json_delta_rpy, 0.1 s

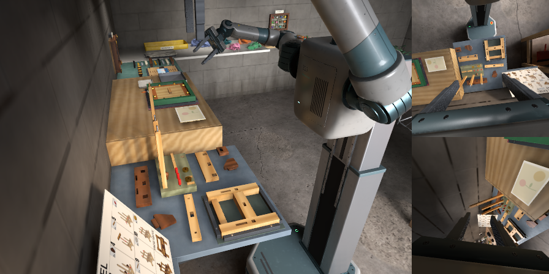R 397 -537 432, 71 60 -35, -53 13 -84, 60. L 515 -93 617, 0 0 -100, 0 100 0, 128. Base. Camera 704 771 759, -21 -84 -50, -97 26 -3

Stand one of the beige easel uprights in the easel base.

{"right": {"position": {"x": 17.7, "y": 0.9, "z": -3.0}, "rotation": {"roll": 2.8, "pitch": -1.4, "yaw": 1.8}}}
